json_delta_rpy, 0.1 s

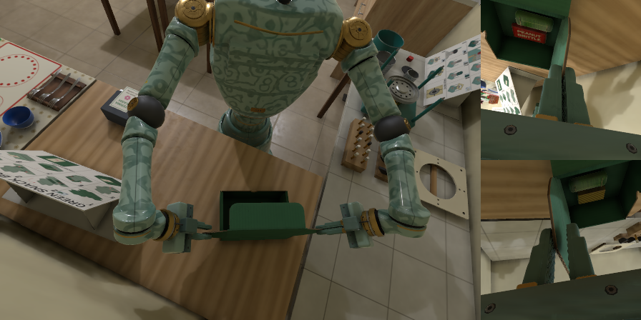R 649 -171 947, -2 67 -74, -100 -4 0, 14. L 635 155 948, 3 -67 -74, 100 5 -1, 2. Base. Camera 746 -153 1587, -45 10 -89, -1 99 12

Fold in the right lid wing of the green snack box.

{"right": {"grip": 0.00}, "left": {"grip": 0.00}}
